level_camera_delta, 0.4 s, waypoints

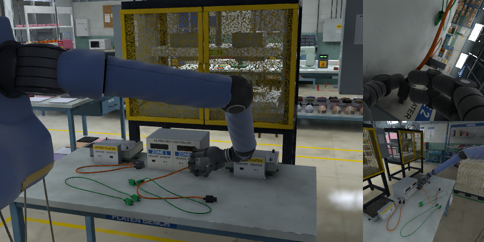R 21 632 1716, -88 30 38, -38 -91 -15, 9, tips 0 -44 173, 15 -13 156, -15 -11 157. Base. Camera 700, -1 24 97, 100 3 0

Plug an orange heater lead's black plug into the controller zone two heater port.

R504500510500500500491t500510498i500500500m500490492 B500500500
